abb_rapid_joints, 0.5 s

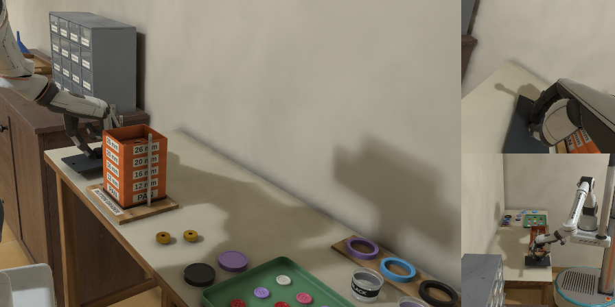R joints -82 37 87 -80 71 92, 329 638 859, 24 1 -97, 97 8 24, 22, tips 21 42 176, 34 86 178, 9 86 177, -14 57 90, -30 56 80. Torso joints 432. Base. Camera 179 -520 1331, 40 84 -38, 92 -39 9
MoveAbsJ [-82.4,37.1,87.2,-80.1,71.4,92.2], vmax, fine, tool0;
g_MoveTo 22.2;
Set_thumb [21.2,42.4,176.5];
Set_index [33.7,85.5,178.2];
Set_middle [9.0,86.2,177.5];
Set_ring [-13.7,57.0,89.6];
Set_little [-29.6,56.3,80.0];
Set_torso [432.3];
Set_base [0.0,0.0,0.0];

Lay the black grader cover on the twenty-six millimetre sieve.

MoveAbsJ [-79.3,20.4,94.7,-74.2,57.8,76.5], vmax, fine, tool0;
g_MoveTo 6.5;
Set_thumb [23.1,62.1,170.9];
Set_index [32.0,75.5,175.2];
Set_middle [8.0,78.2,174.5];
Set_ring [-14.1,58.1,81.7];
Set_little [-30.0,58.4,73.8];
